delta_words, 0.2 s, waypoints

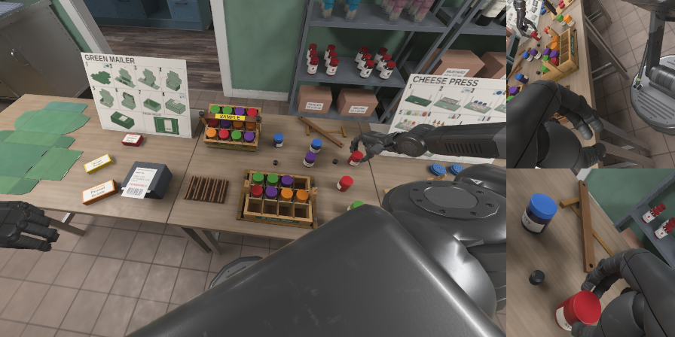R 407 579 454, -1 100 3, -28 -3 96, 34, tips 15 22 124, 24 71 125, 6 71 125, -10 41 63, -21 40 57. L -441 411 89, 0 100 0, -99 0 -13, 10, tips 15 -34 125, 24 -60 125, 6 -59 125, -10 -40 66, -21 -39 59. Base. Head -27 56. Camera 1459, 0 83 56, 100 0 0

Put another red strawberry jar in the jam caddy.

R left 26 up 49 near 13 cw 7 close 14t501517496i499492498m500490497r500500496l501500498 L right 0 tipaway 0 close 1t500499500m501500500r500500499l500500500 B500500500 E502497
